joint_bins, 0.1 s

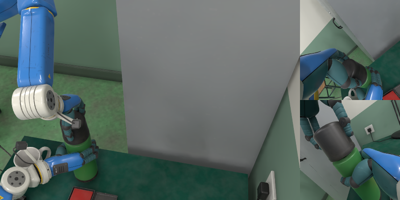R joints 16 63 -50 137 -14 -29 145, 443 -42 136, 18 93 -31, 98 -18 1, 50, tips 17 17 123, 22 82 124, 4 83 125. L joints 125 17 -100 89 118 -100 165, 444 -64 240, 0 0 -100, -18 -98 0, 64, tips 17 -7 124, 21 -86 125, 4 -86 125. Torso joints 542. Camera 659 -627 909, -1 71 -71, 100 2 0

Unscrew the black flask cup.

127 128 128 127 127 128 128 94 128 128 128 128 128 128 128 128 128 130 127 126 128 130 130 127 163 129 135 128 128 123 128 128 125 128 129
